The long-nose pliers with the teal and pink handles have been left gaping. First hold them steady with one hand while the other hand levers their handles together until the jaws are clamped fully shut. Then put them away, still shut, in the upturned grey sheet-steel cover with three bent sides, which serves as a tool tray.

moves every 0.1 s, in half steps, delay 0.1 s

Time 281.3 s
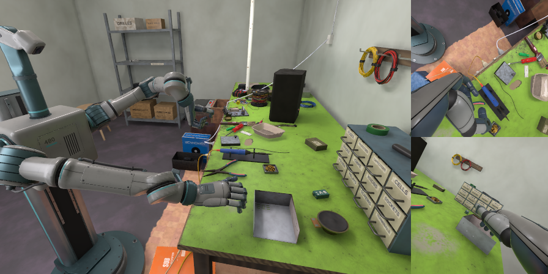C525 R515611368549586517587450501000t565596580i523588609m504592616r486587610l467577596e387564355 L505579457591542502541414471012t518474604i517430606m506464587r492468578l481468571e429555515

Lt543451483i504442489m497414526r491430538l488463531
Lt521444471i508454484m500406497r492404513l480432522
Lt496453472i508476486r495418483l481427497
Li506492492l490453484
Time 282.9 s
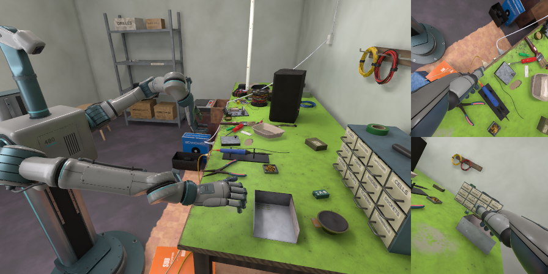C525 R515611368549586517587450501000t565596580i523588609m504592616r486587610l467577596e387564355 L505579457591542502541414471000t565404580i524412609m505407616r486413611l467423596e429555515

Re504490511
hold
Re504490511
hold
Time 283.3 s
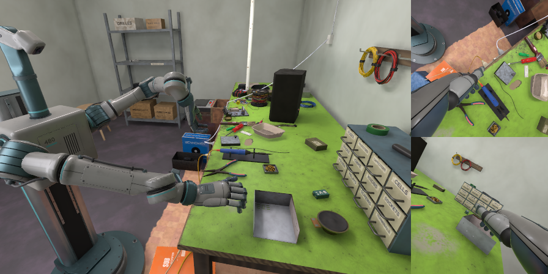C525 R515611368549586517587450501000t565596580i523588609m504592616r486587610l467577596e388562357 L505579457591542502541414471000t565404580i524412609m505407616r486413611l467424596e429555515

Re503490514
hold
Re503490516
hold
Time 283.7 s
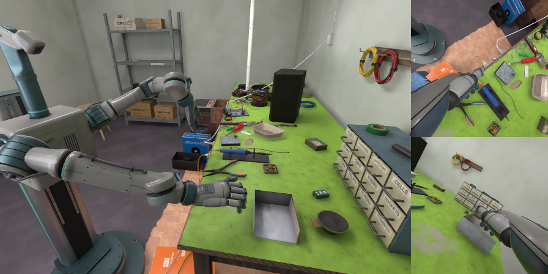C525 R515611368549586517587450501000t565596580i523588609m504592616r486587610l467577596e388561360 L505579457591542502541414471000t565404580i524412609m505407616r486413611l467424596e429555515

R500500500e505490521
Re506490525
R490496495498502501500 L503502495504504499500
R469494489498502501500 L504502488509510497500
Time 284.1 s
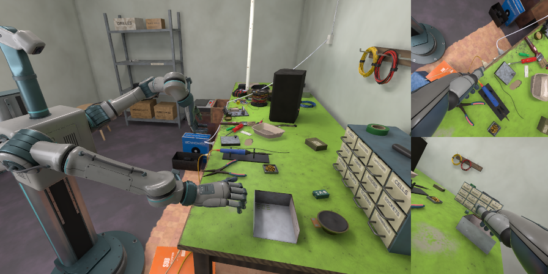C525 R515611368549586517587450501000t565596580i523588609m504592616r486587610l467577596e389558364 L505579457591542502541414471000t565404580i524412609m505407616r486413611l467424596e429555515

R447488480497502499500 L505506477518516496500
R429484478497502499500 L508508468521520495500
R418478477497502497500 L509510463525524494500
R415478474497502497500 L509512465527526493500
